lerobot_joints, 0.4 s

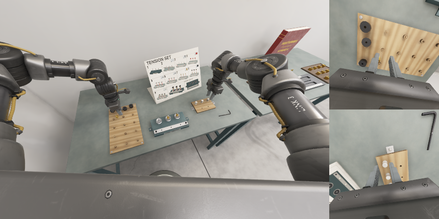R joints 89 14 -128 40 -62 28 14, 677 -308 57, 0 0 -100, -94 -33 0, 29. L joints 98 37 -120 103 -63 0 84, 508 291 83, 0 -1 -100, -94 -33 0, 28. Torso joints 809. Base. Camera 123 2 645, 59 2 -81, 3 -100 0
{"right_j1.pos": 88.6, "right_j2.pos": 13.8, "right_j3.pos": -128.1, "right_j4.pos": 39.9, "right_j5.pos": -62.0, "right_j6.pos": 27.5, "right_j7.pos": 14.1, "right_grip.pos": 26, "left_j1.pos": 97.7, "left_j2.pos": 37.0, "left_j3.pos": -120.1, "left_j4.pos": 103.0, "left_j5.pos": -63.5, "left_j6.pos": 0.4, "left_j7.pos": 83.9, "left_grip.pos": 25, "t1.pos": 809.0, "forward.pos": 0.0, "left.pos": 0.0, "turn_left.pos": 0.0}

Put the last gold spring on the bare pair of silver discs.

{"right_j1.pos": 88.7, "right_j2.pos": 13.8, "right_j3.pos": -128.1, "right_j4.pos": 39.8, "right_j5.pos": -62.0, "right_j6.pos": 27.6, "right_j7.pos": 14.0, "right_grip.pos": 26, "left_j1.pos": 95.8, "left_j2.pos": 40.6, "left_j3.pos": -123.1, "left_j4.pos": 99.1, "left_j5.pos": -60.1, "left_j6.pos": -0.2, "left_j7.pos": 76.6, "left_grip.pos": 25, "t1.pos": 808.0, "forward.pos": 0.0, "left.pos": 0.0, "turn_left.pos": 0.0}
